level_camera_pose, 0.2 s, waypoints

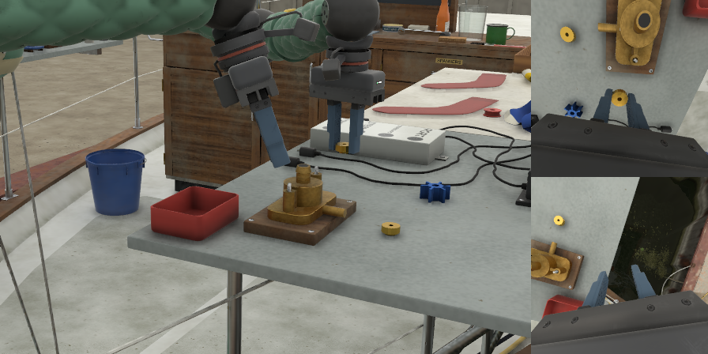R 19 261 953, 35 93 -12, 6 -15 -99, 42. L 132 321 1238, 0 100 0, -81 0 59, 26. Camera 424, 0 29 96, 100 -2 0
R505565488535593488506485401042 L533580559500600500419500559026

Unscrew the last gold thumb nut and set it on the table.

L538584564500600500450500586000
